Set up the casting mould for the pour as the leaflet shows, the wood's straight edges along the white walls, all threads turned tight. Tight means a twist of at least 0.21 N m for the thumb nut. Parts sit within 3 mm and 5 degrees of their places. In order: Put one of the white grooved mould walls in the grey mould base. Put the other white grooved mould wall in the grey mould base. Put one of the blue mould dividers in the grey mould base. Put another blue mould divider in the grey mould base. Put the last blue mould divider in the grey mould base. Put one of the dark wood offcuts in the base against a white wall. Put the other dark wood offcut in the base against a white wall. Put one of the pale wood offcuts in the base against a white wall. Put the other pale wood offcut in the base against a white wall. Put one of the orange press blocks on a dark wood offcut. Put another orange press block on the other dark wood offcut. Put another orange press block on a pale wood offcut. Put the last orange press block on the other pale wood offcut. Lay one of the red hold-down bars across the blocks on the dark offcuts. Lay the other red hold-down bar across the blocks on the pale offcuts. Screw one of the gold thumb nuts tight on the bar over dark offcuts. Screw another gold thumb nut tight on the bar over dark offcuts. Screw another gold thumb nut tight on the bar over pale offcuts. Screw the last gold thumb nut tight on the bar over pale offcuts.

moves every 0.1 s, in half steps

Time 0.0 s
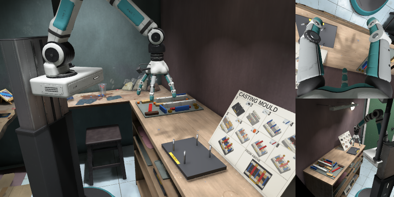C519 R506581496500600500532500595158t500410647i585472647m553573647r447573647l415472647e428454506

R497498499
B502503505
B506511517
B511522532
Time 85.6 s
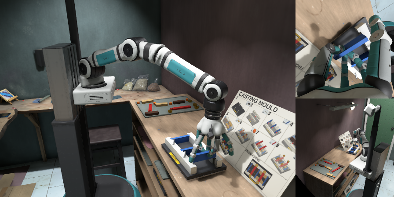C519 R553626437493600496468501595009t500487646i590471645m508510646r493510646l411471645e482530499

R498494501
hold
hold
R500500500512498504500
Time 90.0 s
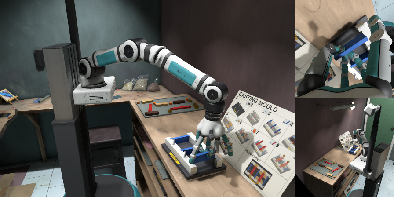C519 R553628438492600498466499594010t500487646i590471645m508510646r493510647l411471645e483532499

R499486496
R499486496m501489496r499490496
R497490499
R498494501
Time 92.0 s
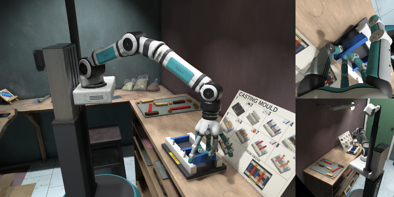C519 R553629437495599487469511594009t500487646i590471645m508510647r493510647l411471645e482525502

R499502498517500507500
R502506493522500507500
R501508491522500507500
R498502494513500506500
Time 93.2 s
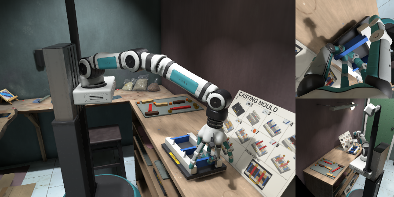C519 R553635436489599502469494595009t500487646i590471645m508510646r493510647l411471645e484542497

R498518501
hold
hold
R497498503
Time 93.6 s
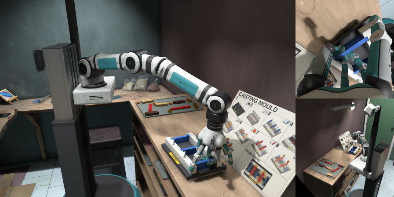C519 R553636436489599502469494595009t500487646i590471645m508510646r493510647l411471645e485544497

hold
hold
Rt500507496m499495498r500494498
Rt500501500m500499500r500499500
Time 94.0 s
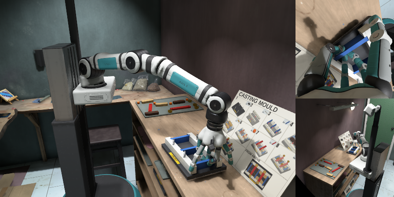C519 R553636436489599502469494595010t500487646i590470645m508510647r493510647l411471645e485544497

Rt500499500m501500500r500501500
Rm501500500r499501500
Rt500500499m501501499
Rt500499500i502500499m501501500r498501500l498499499
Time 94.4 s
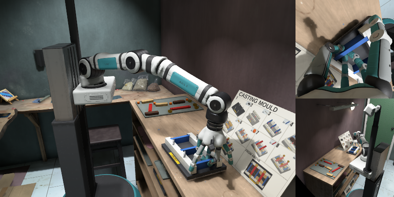C519 R553636436489599502469494595013t500485646i590470645m508511647r493512647l411471645e485544497

Rt500497500i503499499m503503500r497503500l497499499
hold
Ri503499498l497499499
Ri510497494m500501500r499501500l489496493
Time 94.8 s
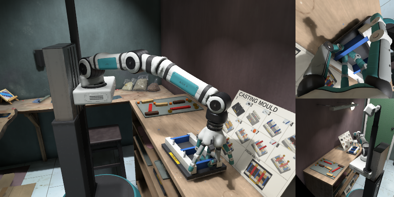C519 R553636436489599502469494595020t500482646i593469643m511514647r490514647l407470643e485544497

Ri515495490l487496492
Ri515495489l487496491
Ri510497492l490497493
R498496501i504499496l492497494
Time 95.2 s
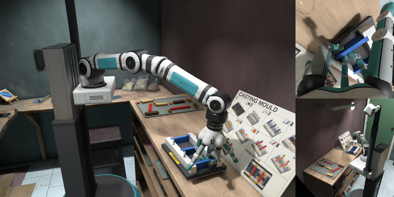C519 R553636436489599502469494595020t500482646i608465634m511514647r490515647l393466634e485544497

R498480501i504499496l494498495
R497450503i503499497
R492436518i503499497
R481448543
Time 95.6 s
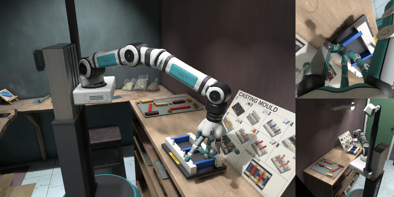C519 R553627439490599502469495595020t500482646i612464630m511514647r490515647l388464630e484536498

R473462561
R469470573t500496500m502503500r498503500
R463478586501500497500t500493500m504506500r496505500
R458486598501502497500t500491500m505507500r495507500
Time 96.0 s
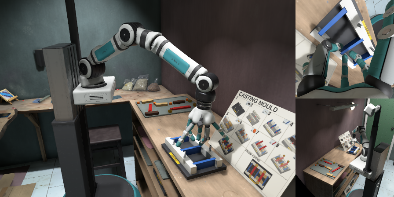C519 R546622456491600502469495595028t500477646i613463629m513518646r487518647l388463629e479515506

R452490610
R449494618500502500500
R447496621499502498500
R447498621
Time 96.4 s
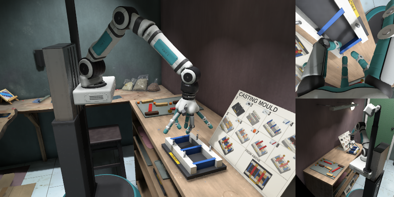C519 R535621481492600501471497595038t500473646i613463629m516522647r484522647l388463629e472497519

R447500621501502497500
R449502620501502497500
R449504620501502497500
R449504618
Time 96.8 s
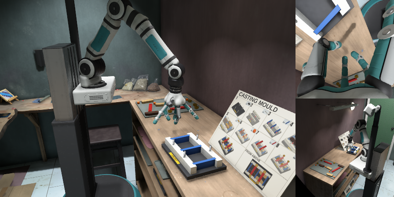C519 R525622508495600501472497596038t500473646i613463629m516522647r484522647l388463629e464486532

R449506618501502497500
R449508618
R449510618501502497500
R449510618501502497500
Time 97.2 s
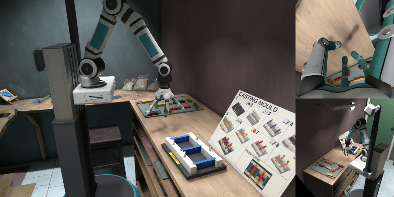C519 R514624535497600500473499596038t500473646i613463629m516522647r484522647l388463629e457480544

R449512618501502497500
R451514617501502497500
R451518617501500497500
R450522616501500497500
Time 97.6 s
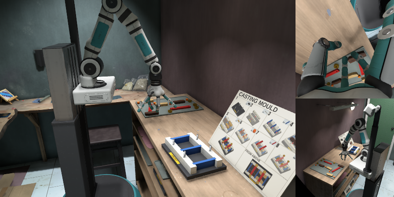C519 R505627558499600500474500597038t500473646i613463629m516522647r484522647l388463629e452478554

R452528610
R457534600502502499500
R469540575
R480540545502500499500
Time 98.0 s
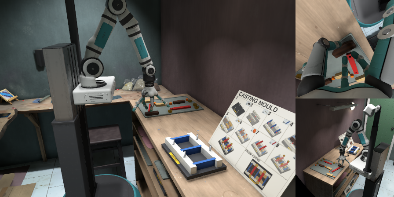C519 R496636580500600499475501597038t500473646i613463629m516522647r484522647l388463629e455480565

R492526520
R498508505
hold
hold
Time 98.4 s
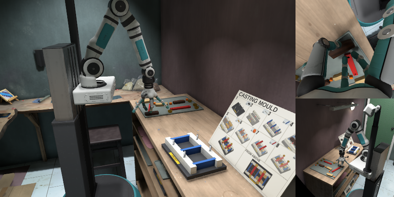C519 R495638582500600500475500597038t500473646i613463629m516522647r484522647l388463629e458482568

hold
hold
R499500496
R498500494
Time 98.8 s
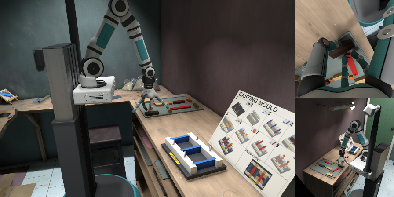C519 R495638582500600500475500597038t500473646i613463629m516522647r484522647l388463629e458482568

hold
R499498498
hold
hold
